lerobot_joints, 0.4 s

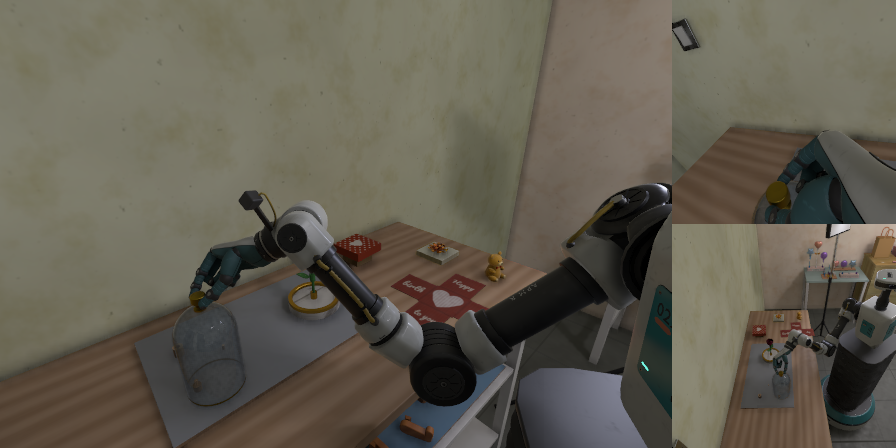R joints 48 -9 96 5 -80 52, 683 -108 213, 38 66 -64, 87 -50 0, 12, tips 15 27 125, 15 65 126, 6 43 74, -10 40 66, -21 39 60. Torso joints 269. Base. Camera 321 293 540, 25 -89 -38, -97 -26 -3
{"j1.pos": 47.7, "j2.pos": -8.8, "j3.pos": 96.4, "j4.pos": 4.9, "j5.pos": -80.4, "j6.pos": 51.6, "grip.pos": 13, "thumb_x.pos": 14.9, "thumb_y.pos": 26.9, "thumb_z.pos": 125.1, "index_x.pos": 14.8, "index_y.pos": 64.7, "index_z.pos": 126.4, "middle_x.pos": 6.2, "middle_y.pos": 43.3, "middle_z.pos": 74.1, "ring_x.pos": -9.7, "ring_y.pos": 40.4, "ring_z.pos": 65.8, "little_x.pos": -21.2, "little_y.pos": 39.5, "little_z.pos": 59.5, "t1.pos": 268.6, "forward.pos": 0.0, "left.pos": 0.0, "turn_left.pos": 0.0}

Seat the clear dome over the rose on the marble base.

{"j1.pos": 48.8, "j2.pos": -8.9, "j3.pos": 96.7, "j4.pos": 4.7, "j5.pos": -81.8, "j6.pos": 51.9, "grip.pos": 0, "thumb_x.pos": 17.9, "thumb_y.pos": 53.3, "thumb_z.pos": 115.9, "index_x.pos": 18.9, "index_y.pos": 42.1, "index_z.pos": 117.2, "middle_x.pos": 6.2, "middle_y.pos": 43.4, "middle_z.pos": 69.5, "ring_x.pos": -9.7, "ring_y.pos": 40.4, "ring_z.pos": 61.1, "little_x.pos": -21.2, "little_y.pos": 39.5, "little_z.pos": 56.6, "t1.pos": 268.6, "forward.pos": 0.0, "left.pos": 0.0, "turn_left.pos": 0.0}
